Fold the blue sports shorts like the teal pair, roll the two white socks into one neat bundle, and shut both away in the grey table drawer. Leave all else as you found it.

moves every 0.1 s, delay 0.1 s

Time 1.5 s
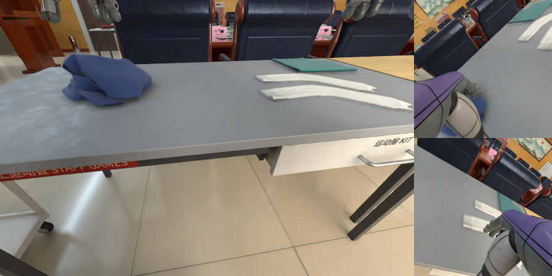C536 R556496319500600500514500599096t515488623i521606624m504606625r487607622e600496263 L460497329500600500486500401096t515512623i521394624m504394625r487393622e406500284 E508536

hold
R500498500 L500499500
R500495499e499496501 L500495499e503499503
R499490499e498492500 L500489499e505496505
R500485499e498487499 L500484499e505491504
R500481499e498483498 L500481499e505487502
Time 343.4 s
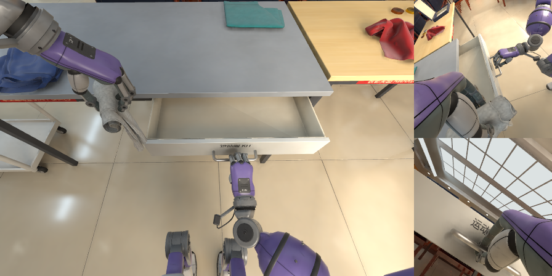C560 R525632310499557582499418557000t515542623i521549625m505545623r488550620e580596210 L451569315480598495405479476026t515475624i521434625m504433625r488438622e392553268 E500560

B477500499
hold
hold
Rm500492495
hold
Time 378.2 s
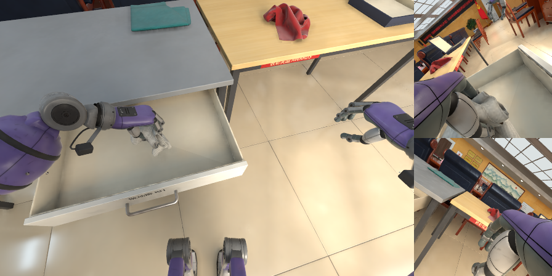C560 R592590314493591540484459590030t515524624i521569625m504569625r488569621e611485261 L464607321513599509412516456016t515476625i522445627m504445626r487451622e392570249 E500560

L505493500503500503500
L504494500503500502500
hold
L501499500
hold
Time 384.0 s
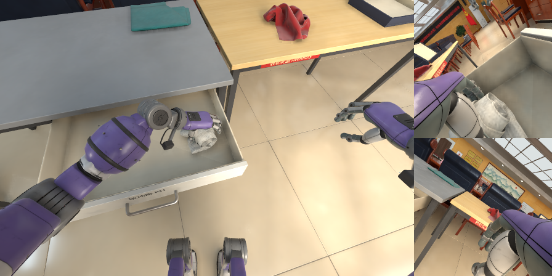C560 R592590314493591540484459590030t515524624i521569625m504569625r488569621e611485261 L501629332515598510407517468086t515505624i521404625m504404626r488403622e423589266 E500560

L499500500500500501500
L499499500
hold
hold
L499500500
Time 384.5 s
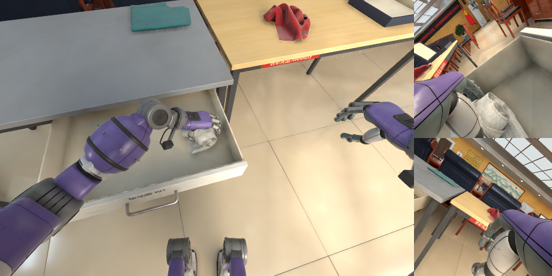C560 R592590314493591540484459590030t515524624i521569625m504569625r488569621e611485261 L501629332514599510407516468085t515503625i521403625m504404626r488403622e423589266 E500560

hold
hold
hold
L499500499499500501500
hold
hold
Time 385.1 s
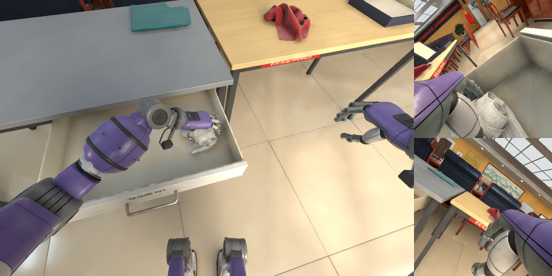C560 R592590314493591540484459590030t515524624i521569625m504569625r488569621e611485261 L500629332513599510407515468085t515503625i521403625m504404626r488403622e423588266 E500560

L499500500
hold
hold
L499499500
L499499500500500501500
hold
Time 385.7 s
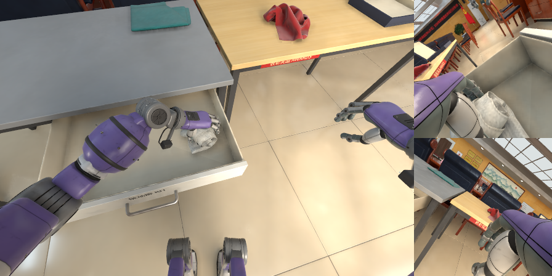C560 R592590314493591540484459590030t515524624i521569625m504569625r488569621e611485261 L500628332512599510407515468085t515503625i521403625m504404626r488403622e423588266 E500560

hold
hold
R500498502t500494500i500506500m500506500r500506500e500499498 L499495499500501500500
R499496505499501500500t500489500i500511500m500511500r500512500e500497495 L499489498
R498493508498501500500t500484500i500516500m500516500r500515500e499494494 L499482498499500500500
R498492510497501499500t500483500i500517500m500517500r500517500e496491495 L498476498
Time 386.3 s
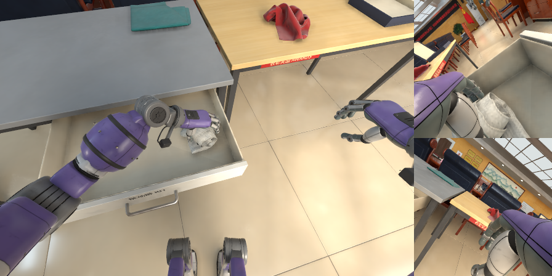C560 R592589316493592539485460590046t515517624i521577626m504577626r488578621e610484259 L500625331512599509406514468085t515503625i521403625m504404626r488403622e421587267 E500560

R498491510497501499500t500485500i500514500m500514500r500514500e495491496 L497474499499498500500
R497491509498501499500r500509500e496492496 L497474499498496500500
R497491510498501500500e497493496 L497473500498493501500
R497493509498501500500e497495497 L497474500498491501500
R497493509498501499500e497495497 L496474501498491501500
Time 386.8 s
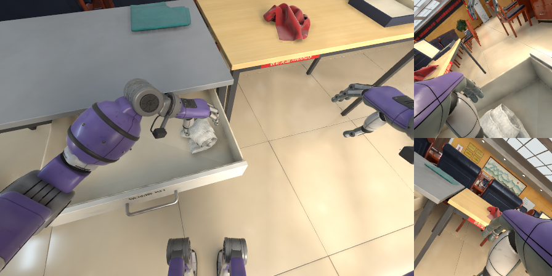C560 R591585321494594535486465593080t515499624i521594626m504594626r488594622e608480257 L498611331511599507409513460085t515503625i521403625m504404625r488403622e419584270 E500560

R497493509498501499500e497495498 L495475500498490501500
R497492509498501500500e497495498 L495477500498489500500
R497493507e498496498 L495480501498488500500
R497494506499501500500e498497499 L494482502498487501500
R498496506498501500500e498497499 L494484503499486501500
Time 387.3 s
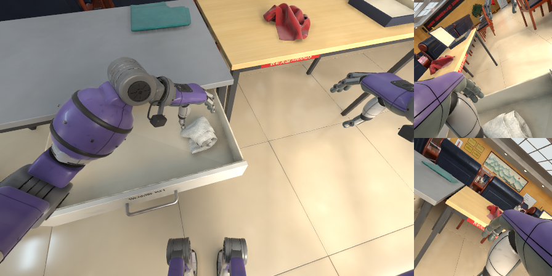C560 R589581325496595532488468594080t515499624i521594626m504594626r488594622e607477256 L495598331508599506419510442085t515503625i521403625m504404625r488403622e419583272 E500560

R497495506e498498499 L493485503499485501500
R497495506499501499500e498497499 L492486503499486502500
R498495506499501499500e496496502 L491485504499486502500
R498495506498501500500 L490486505499486501500
R498495506 L490487505499486501500
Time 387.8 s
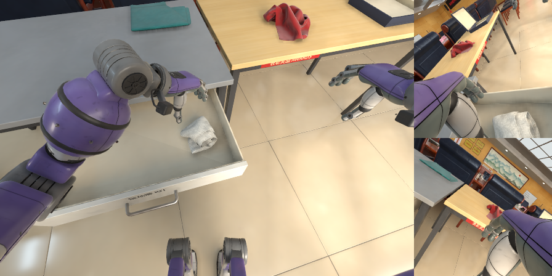C560 R588578329497596529489471595080t515499624i521594626m504594626r488594622e605475257 L491590333504600506438507422085t515503625i521403625m504404625r488403622e421581275 E500560

R497495506499501500500 L490487505499486501500
R497496505499501500500 L491488504498486501500
R497496505498501500500 L492491503498485501500
R497496505498501500500 L493491504499485501500
R498496505 L493492504499486501500
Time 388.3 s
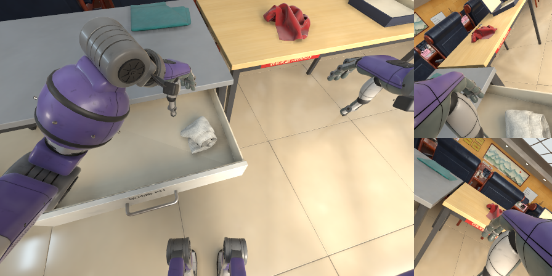C560 R586576332497597526491474596080t515499624i521594626m504594626r488594622e601472259 L485583335502600504465504406085t515503625i521403625m504404625r488403622e424580279 E500560

R498496505499501500500 L493493503498486500500
R497496505498502500500 L493492504498486500500
R497496505 L492492505498486501500
R497496505499501499500 L492493504499486501500
R498497503 L495495502499489501500
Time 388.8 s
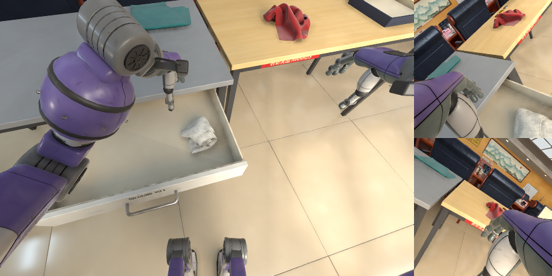C560 R585574334498597524493476597080t515499624i521594626m504594626r488594622e596470262 L481579337501600501489501401085t515503625i521403625m504404625r488403622e428578283 E500560

R498498502499500500500 L496497502499493500500
L498498501500496500500
hold
hold
hold
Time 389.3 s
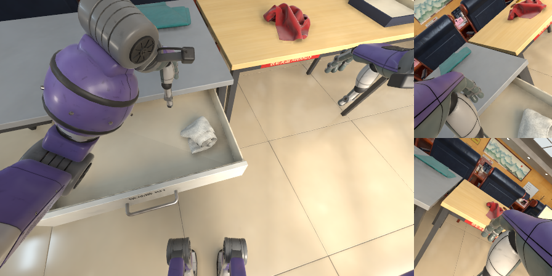C560 R584573335498597523493477597080t515499624i521594626m504594626r488594622e595469262 L480578338500600500499500400085t515503625i521403625m504404625r488403622e429578284 E500560

hold
hold
R501500500
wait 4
R500500499499500501500
R498500496499499502500
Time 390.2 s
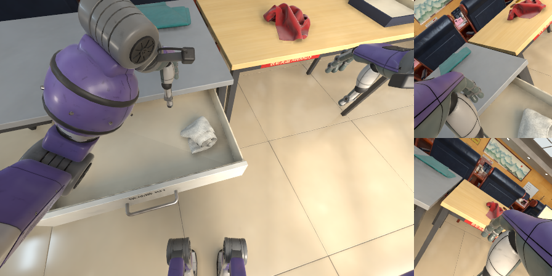C560 R584573335497598522493478597080t515499624i521594626m504594626r488594622e596469261 L480578338500600500499500400085t515503625i521403625m504404625r488403622e429578284 E500560

R497501493498498504500
R495502491497497506500
R494502489496496507500
R492502486495495507500e520511481
R491503483495494508500e521514479
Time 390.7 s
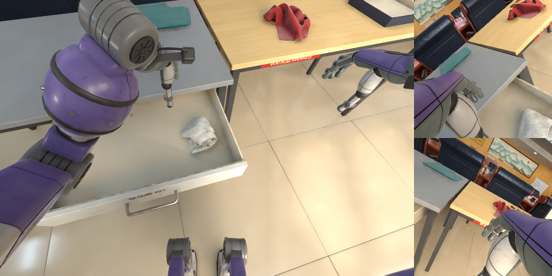C560 R581574329486598515489483598080t515499624i521594626m504594626r488594622e604474254 L480578338500600500499500400085t515503625i521403625m504404625r488403622e429578284 E500560

R489504481494493508500e525519476
R489505480493491508500e526525474
R487506480493490507500e528531475
R488509479493490505500e529539475
R487510481494490504500e526543479
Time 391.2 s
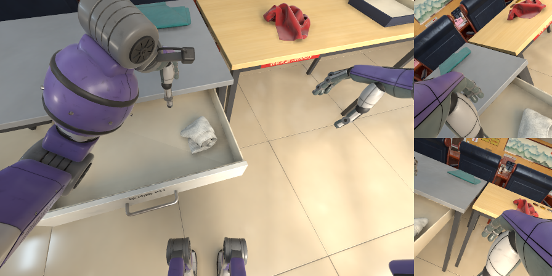C560 R574577318472596500475492596080t515499624i521594626m504594626r488594622e619488240 L480578338500600500499500400085t515503625i521403625m504404625r488403622e429578284 E500560

R488512484495490501500e523548482
R488514488496490498500e520555487
R488514494497491496500e515557495
R489513501498493494500e510555502
R489513507499496492500e505558509 Le499500500
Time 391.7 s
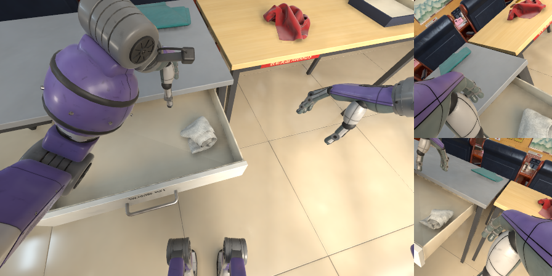C560 R567584312477597489459500591080t515499624i521594626m504594626r488594622e628518236 L480578338500600500499500400085t515503625i521403625m504404625r488403622e429578284 E500560

R489512512500500492500e499558515 Le498500500
R486513515499503493500e493556522
R481510519499505494500e488553528
R478508521499506494500e482548534
R476504522500507494500
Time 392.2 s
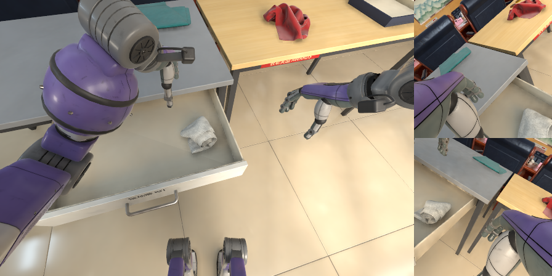C560 R558590323490599488466507594080t515499624i521594626m504594626r488594622e623547249 L480578338500600500499500400085t515503625i521403625m504404625r488403622e429577284 E500560

R474499523502508494500
R472495522503509494500
R471492520502509496500
R469491517502509497500
R468490514502509497500e466516534
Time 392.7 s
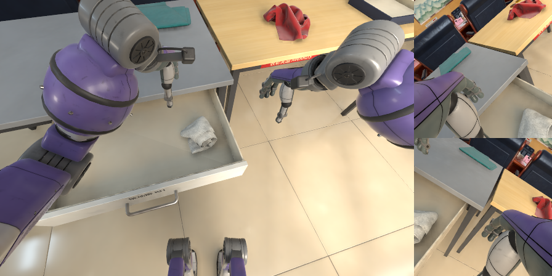C560 R542587334496600493483506598080t515499624i521594626m504594626r488594622e608562270 L480578338500600500499500400085t515503625i521403625m504404625r488403622e429578284 E500560

R470489511502509497500e466512531
R472489508502508498500e469507527
R475488506503506498500e473504523
R478488505503506498500
R482490504503505499500
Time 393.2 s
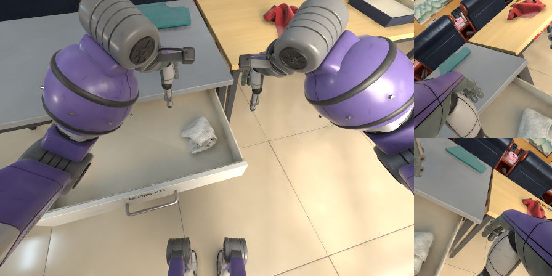C560 R528580338500600498497502600080t515499624i521594626m504594626r488594622e591565284 L480578338500600500499500400085t515503625i521403625m504404625r488403622e429578284 E500560

R485491503502504500500
R489493501501502500500
R494496500501501499500
R498499500
hold
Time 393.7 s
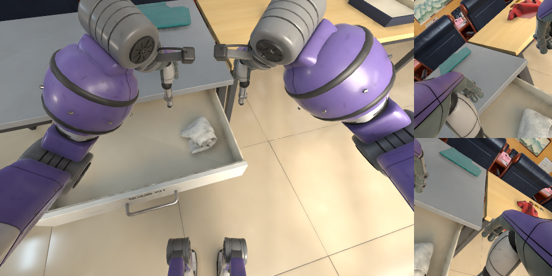C560 R524578339500600500501500600080t515499624i521594626m504594626r488594622e586565288 L480578338500600500499500400085t515503625i521403625m504404625r488403622e429578284 E500560

R500500500
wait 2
Li500499500
Lt500503500i500497500m500497500r500499500
Lt500506499i500494500m500494500r500496500
Lt500508499i500493500m500492500r500493500
Lt500506499i500495499m500493500r500492500
Lr500494500
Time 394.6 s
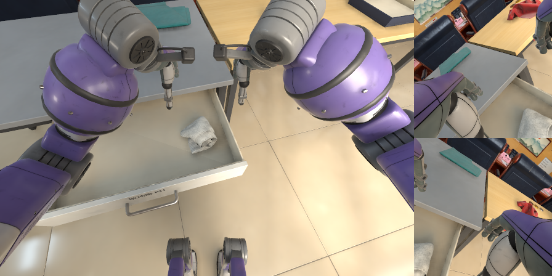C560 R524578339500600500501500600080t515499624i521594626m504594626r488594622e586565288 L480578338500600500499500400096t515511623i521396625m504396626r488396622e429578284 E500560

hold
hold
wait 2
B500502500
B500504501
B499507502
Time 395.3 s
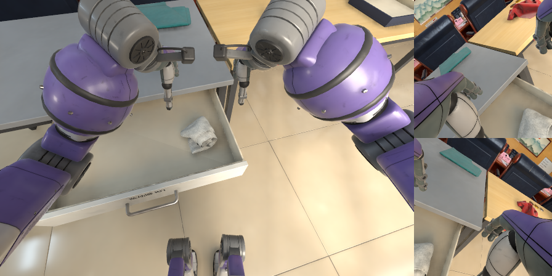C560 R524578339500600500500500600080t515499624i521594626m504594626r488594622e586565288 L480578338500600500499500400096t515512623i521395624m504394626r487393622e429578284 E500560

B499509502
B499511502
B499514503
B498516504
B498518504
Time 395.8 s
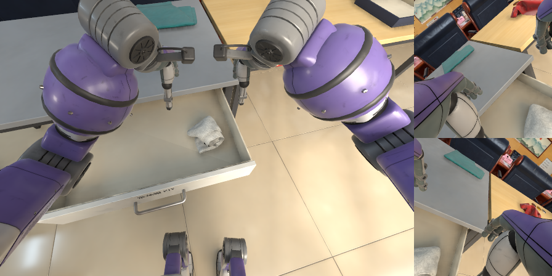C560 R524578339500600500500500600080t515499624i521594626m504594626r488594622e586565288 L480578338500600500499500400096t515512623i521395624m504394626r487393622e429577284 E500560

B498519505
B497521505
B497523506
B497526506
B497527506
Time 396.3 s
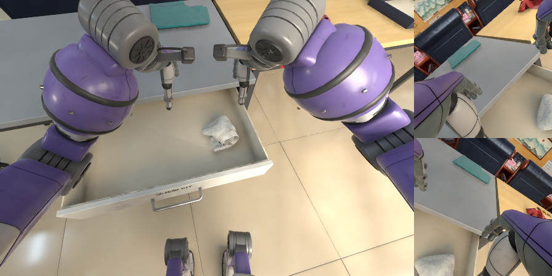C560 R524578339500600500500500600080t515499624i521594626m504594626r488594622e586565288 L480578338500600500499500400096t515512623i521395624m504394626r487393622e429578284 E500560

L500500501 B497528506
B497529507
B496531508
B496532508
B496534508
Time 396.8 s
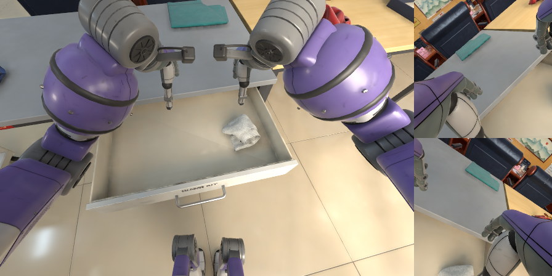C560 R524578339500600500501500600080t515499624i521594626m504594626r488594622e586565288 L480578338500600500499500400096t515512623i521395624m504394626r487393622e429577284 E500560

B496535508
B496536508
B496536509
B496537509
B496539509
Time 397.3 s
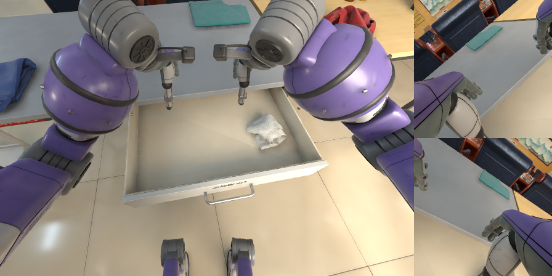C560 R524578339500600500500500600080t515499624i521594626m504594626r488594622e585565288 L480578338500600500499500400096t515512623i521395624m504394626r487393622e429577284 E500560

B495539509
B495539510
B495539509
B496540509
B496540510
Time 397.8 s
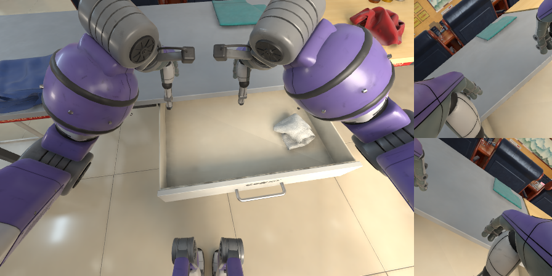C560 R524578339500600500501500600080t515499624i521594626m504594626r488594622e589565288 L480578338500600500499500400096t515512623i521395624m504394626r487393622e432577285 E500560

B495540510
R500500500 B495540509
B495540509
B496539510
B496538509
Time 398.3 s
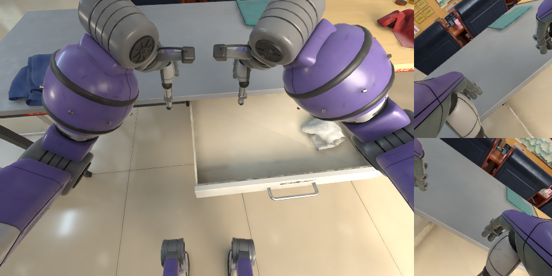C560 R524578339500600500501500600080t515499624i521594626m504594626r488594622e586565288 L480578338500600500499500400096t515512623i521395624m504394626r487393622e429577284 E500560

B496538509
B495537509
B495536509
B496535508
B497534508
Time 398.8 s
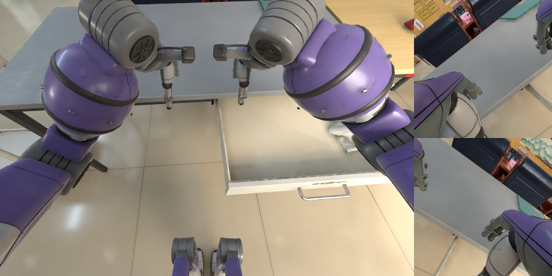C560 R524578339500600500501500600080t515499624i521594626m504594626r488594622e588565288 L480578338500600500499500400096t515512623i521395624m504394626r487393622e431577285 E500560

B497533508
B496532508
B496530507
B497528506
B497527506
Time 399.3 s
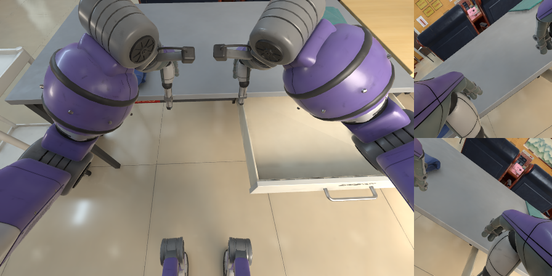C560 R524578339500600500501500600080t515499624i521594626m504594626r488594622e586565289 L480578338500600500499500400096t515512623i521395624m504394626r487393622e429577284 E500560

B497525506
B497524506
B497522505
B498520505
B498518504
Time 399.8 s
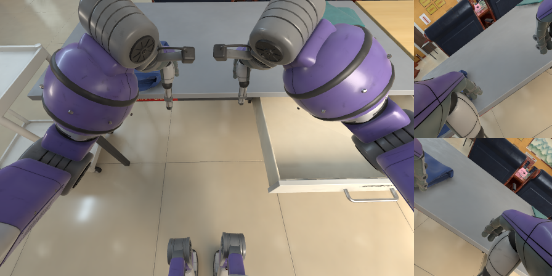C560 R524578339500600500501500600080t515499624i521594626m504594626r488594622e587565288 L480578338500600500499500400096t515512623i521395624m504394626r487393622e430577285 E500560

B498516504
B499514503
B499512503
B499509502
B499507502
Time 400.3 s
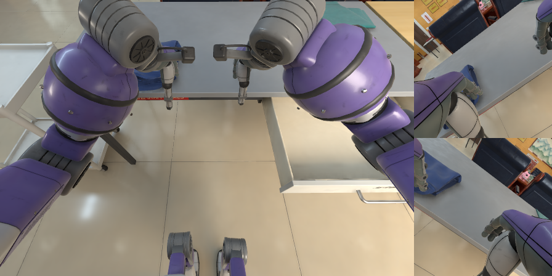C560 R524578339500600500501500600080t515499624i521594626m504594626r488594622e586565288 L480578338500600500499500400096t515512623i521395624m504394626r487393622e429577284 E500560

B499505501
B500503501
B501502501
B505504500
B512508500
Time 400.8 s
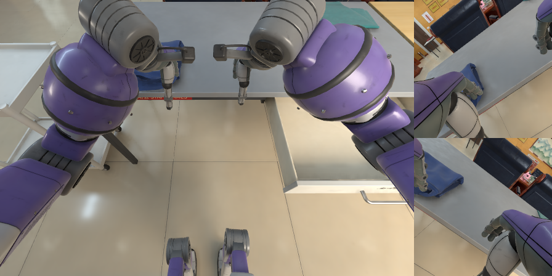C560 R524578339500600500501500600080t515499624i521594626m504594626r488594622e585565289 L480578338500600501499501400096t515512623i521395624m504394626r487393622e429578285 E500560

B520513500
B528519500
B535524500
B540527500
B546530501
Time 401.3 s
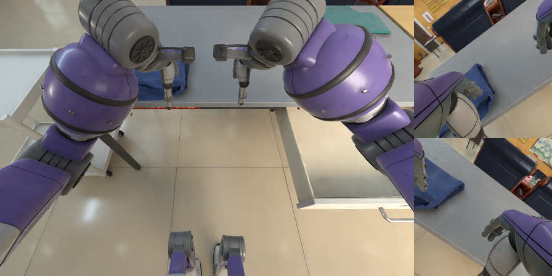C560 R524578339500600500500500600080t515499624i521594626m504594626r488594622e587565286 L480578338500600501499501400096t515512623i521395624m504394626r487393622e431578282 E500560

B550532501
B552534500
B554536500
B554536500
B554536501
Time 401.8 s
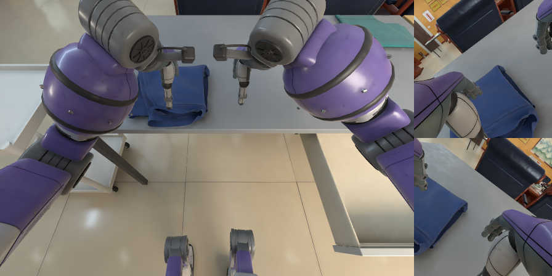C560 R524578339500600500501500600080t515499624i521594626m504594626r488594622e586565288 L480578338500600500499500400096t515512623i521395624m504394626r487393622e429577284 E500560

B553535501
B550533500
B545530500
B541527500
B535523500
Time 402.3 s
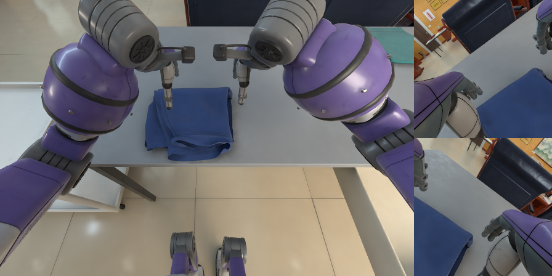C560 R524578339500600500501500600080t515499624i521594626m504594626r488594622e587565286 L480578338500600500499500400096t515512623i521395624m504394626r487393622e431577282 E500560

B530520500
B522515500
B515510500
B507504500
hold
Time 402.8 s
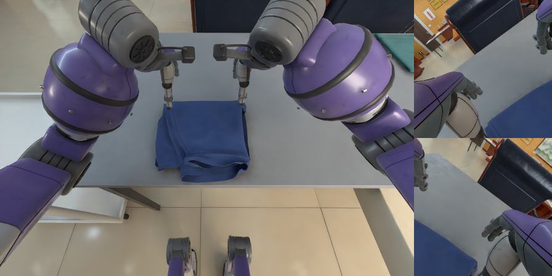C560 R524578339501600500501500600080t515499624i521594626m504594626r488594622e586565288 L480578338500600500499500400096t515512623i521395624m504394626r487393622e429577284 E500560

hold
hold
hold
hold
hold
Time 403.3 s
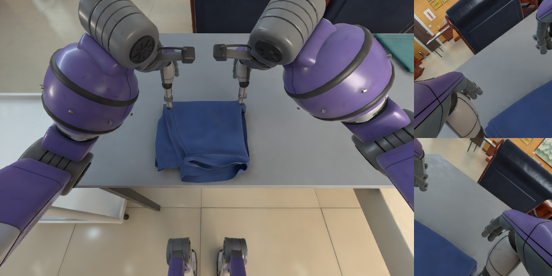C560 R524578339500600500501500600080t515499624i521594626m504594626r488594622e586565288 L480578338500600500499500400096t515512623i521395624m504394626r487393622e429577284 E500560

R500502502499500500500 L500502503499500500500t500495501i500501500r500501500
R500504505498500500500 L500504506498500500500t500491501i500506501m500506499r500507500
R499507509497500500500 L501506509497500500500t500491501i500507501m500511500r500512500
R499509511497500500500 L501508512497500500500t500494501i500507501
R500510511496500500500 L501511513496499500500t500497500i500505500r500504500
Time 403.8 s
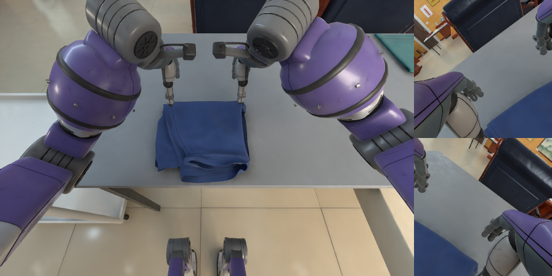C560 R524581342500600496500504600080t515499624i521594626m504594626r488594622e584565289 L480580342500600496499496400085t515502624i521402626m504404625r488404622e430577285 E500560

R500511510496500500500 L501511512495499500500t500492501i500504501m500501500r500501500
R500512510496500500500 L501512511495500500500t500499500i500501500m500501500
R499513509495500500500 L500513510496500500500t500495500i500503500m500502499
R499514506495500500500 L500514507496500500500t501489501i500507501m500504500
R500515504495500500500 L500515505495499500500t500501500i500499500m500501500
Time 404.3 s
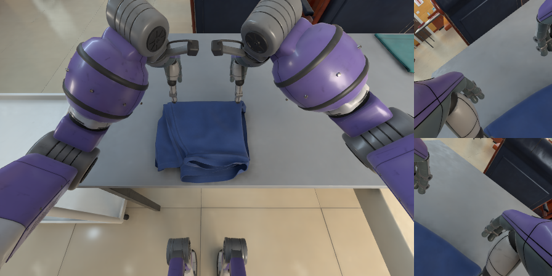C560 R524587346500599487500513599080t515499624i521594626m504594626r488594622e582566290 L480587347500599487499487401072t515494625i521408626m504407625r488405622e433577287 E500560

R500515502 L500516502496499500500t500506499i500497499m500499500
R500516501498500501500 L500516501498500500500
R500516500498500500500 L500515500498500500500
R500515500498500500500 L500515500498500500500
R500516500498500500500 L500516500
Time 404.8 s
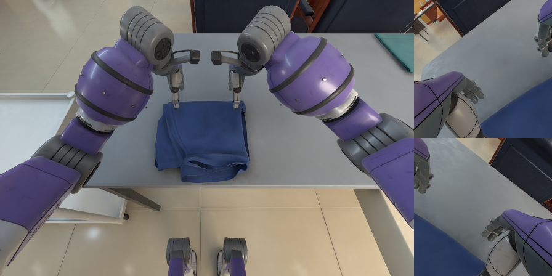C560 R524596347500598481500519598080t515499624i521594626m504594626r488594622e581569288 L480596347500598481500481402080t515500624i521405625m504406625r488405622e434579285 E500560

R500515501 L500515501499500500500
R500512501499500500500 L500512500498500500500
R500508500 L500509500
R500504499 L500505500
hold
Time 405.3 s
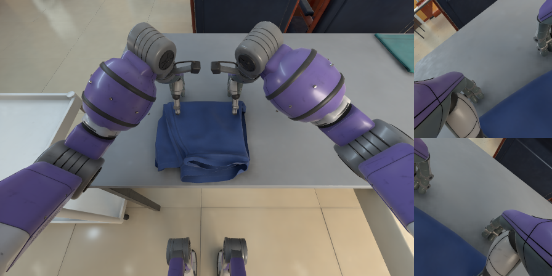C560 R524602347500598479500521598080t515499624i521594626m504594626r488594622e581570287 L480602347500598479500479402080t515500624i521405625m504406625r488405622e434580283 E500560

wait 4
R499500500
L499500500
hold
hold
hold
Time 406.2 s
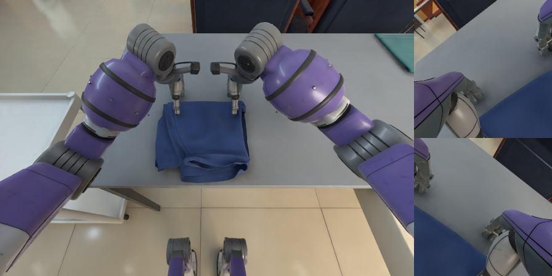C560 R524602347500598479500521598080t515499624i521594626m504594626r488594622e580571287 L480602347500598479500479402080t515500624i521405625m504406625r488405622e433580283 E500560

R500501499t500505500i500496500m500495500r500495500 L500501498501500500500t500494500i500506500m500505500r500504500
R500502498501500500500 L500501497
R500502497502500500500t500505500i500496500m500495500r500495500 L500501497501500500500t500494500i500506500m500505500r500504500
R500501496502500500500t500505500i500496500m500495500r500495500 L500501497502500500500t500494500i500506500m500505500r500504500
R500501496502500500500t500505500i500496500m500495500r500495500 L500502496502500500500t500495500i500506500m500505500r500504500
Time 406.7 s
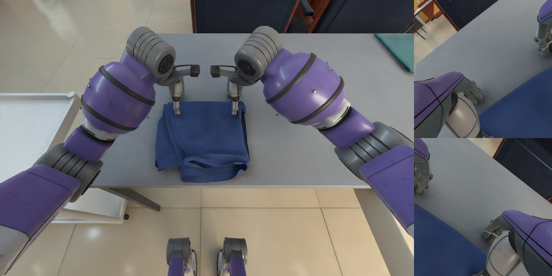C560 R524602346500598482500518598069t515504624i521589626m504588626r488588622e581571286 L480602346500598482500482402066t515493624i521413625m504412625r488410622e433582282 E500560

R500502497t500505500i500496500m500495500r500495500 L500502496502500500500t500495500i500506500m500505500r500505500
R500502497502500500500t500505500i500496500m500495500r500495500 L500501497502500500500t500495500i500505500m500505500r500505500
R500501497t500505500i500496500m500495500r500495500 L500501497t500495500i500505500m500505500r500505500
R500501497t500505500i500496500m500495500r500495500 L500501497501500500500t500496500i500505500m500505500r500505500
R500501497t500505500i500495500m500495500r500495500 L500501497t500496500i500505500m500505500r500505500
